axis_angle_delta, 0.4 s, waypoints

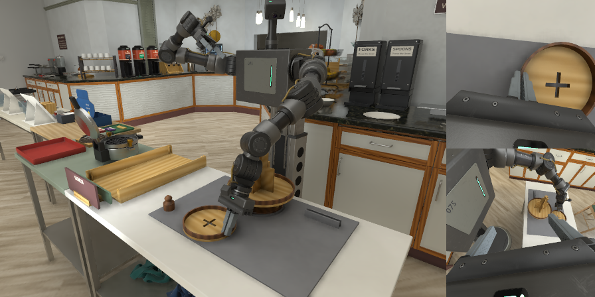R 330 -93 554, -10 78 -62, 89 35 29, 110. L 718 421 29, 43 1 -90, 1 -100 0, 4. Base. Camera 1197 986 561, -60 -73 -33, -77 64 -2

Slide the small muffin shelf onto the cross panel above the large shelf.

right position: 0.0 0.0 0.0
left position: 0.1 0.0 3.2; rotation: -0.97 0.08 0.22 0.5; gripper: 0.0
base: 0.0 0.0 0.0
